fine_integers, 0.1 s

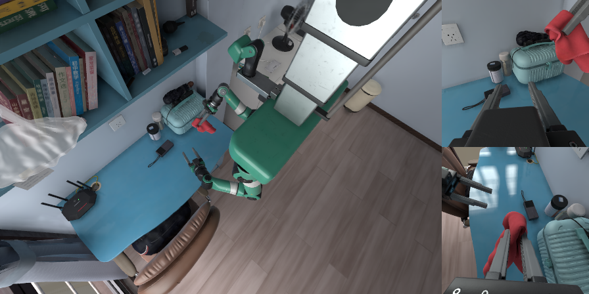R 412 39 1046, 15 62 -77, 97 -24 -1, 17. L 344 198 969, 90 -30 -31, -32 -95 0, 50. Base. Camera -55 499 2092, 23 -37 -90, -74 -66 8
41175,3884,104600,-20605,-16107,-7334,1723,34409,19848,96891,23669,-3827,17214,5000,0,0,0

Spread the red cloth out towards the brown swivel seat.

41182,3883,101901,-20529,-16187,-7293,911,34408,19848,94191,23673,-3823,17211,5000,-19,0,0
